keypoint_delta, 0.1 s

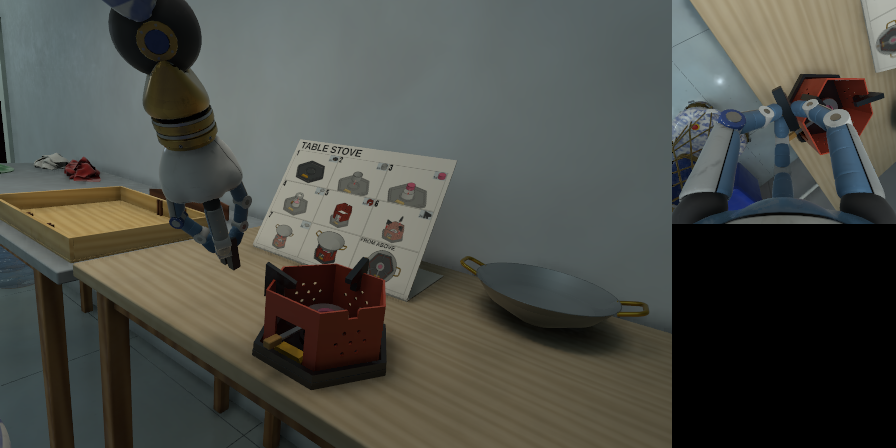R -131 162 485, 14 90 42, 99 -11 -9, 9, tips 0 -11 145, 14 9 147, -9 2 144. Base. Camera 312, 2 24 97, 100 -10 0

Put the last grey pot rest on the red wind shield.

R535488489514505484496508480t500505498i488490493m507502498 B500500500
